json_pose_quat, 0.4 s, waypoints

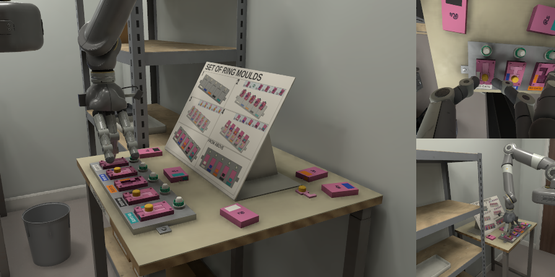R 315 156 60, 0 -4 -100, 2 -100 4, 25, tips 0 -25 176, 30 124 157, 0 23 178, -30 124 157. Base. Camera 95 -827 376, 45 85 -28, 89 -46 0
{"arm": {"position": [0.315, 0.156, 0.060], "rotation": [0.019, 1.000, 0.008, 0.000], "gripper": 0.025, "thumb": [0.000, -0.025, 0.176], "index": [0.030, 0.124, 0.157], "middle": [0.000, 0.023, 0.178], "ring": [-0.030, 0.124, 0.157]}, "base": [0.000, 0.000, 0.000]}

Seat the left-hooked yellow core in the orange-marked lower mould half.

{"arm": {"position": [0.341, 0.101, 0.094], "rotation": [0.017, 0.994, -0.103, -0.005], "gripper": 0.027, "thumb": [0.000, -0.026, 0.176]}}
